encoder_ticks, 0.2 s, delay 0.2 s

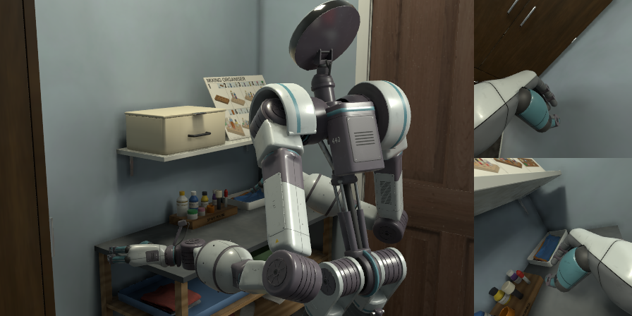R joints 28 24 -34 125 -24 -78 119, 667 -104 146, 71 41 -57, 50 -87 1, 13, tips 22 34 153, 23 82 155, 9 55 93. L joints -28 15 22 126 -62 -51 172, 332 614 98, 91 38 -18, 37 -93 -9, 22, tips 21 -37 154, 30 -80 155, 6 -79 155. Torso joints 512. Base. Camera -1296 1068 718, 86 -47 -19, -48 -88 0
2367,2320,1658,3469,1779,1157,3404,13,22,34,153,23,82,155,9,55,93,1735,2219,2295,3483,1346,1462,4011,22,21,-37,154,30,-80,155,6,-79,155,512,0,0,2048

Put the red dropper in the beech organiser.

2361,2312,1651,3487,1749,1117,3409,13,22,34,153,23,82,154,9,55,93,1735,2219,2296,3484,1346,1462,4010,22,22,-37,154,30,-79,155,6,-78,155,512,0,0,2048
